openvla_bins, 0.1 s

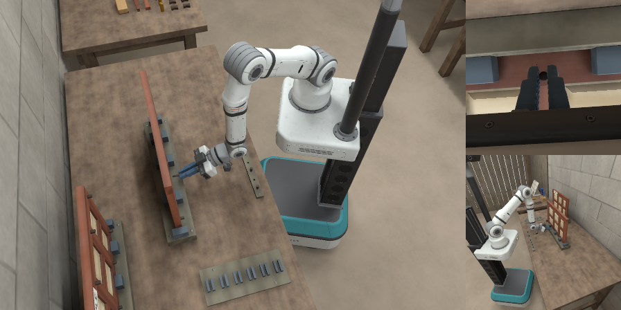R -183 69 1487, -87 44 21, 27 79 -54, 9. Base. Camera 1334, 0 -57 -82

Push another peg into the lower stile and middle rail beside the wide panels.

127 128 128 128 128 128 0 128 128 128
